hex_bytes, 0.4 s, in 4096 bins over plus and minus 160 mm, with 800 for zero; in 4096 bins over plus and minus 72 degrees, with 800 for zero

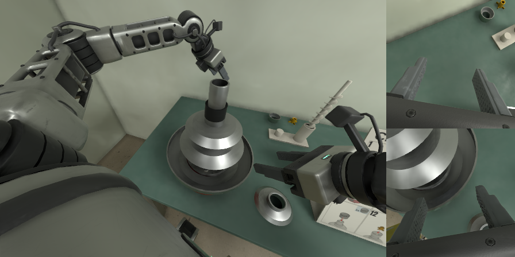R 186 271 159, -30 75 60, 90 1 44, 67. L 107 212 516, 56 76 33, 50 0 -87, 64. Base. Head 35 45. Camera 494, 0 71 71, 100 0 0

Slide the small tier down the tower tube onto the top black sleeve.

31CA5D8458A97C37336368008008008008008006B5800800800800800
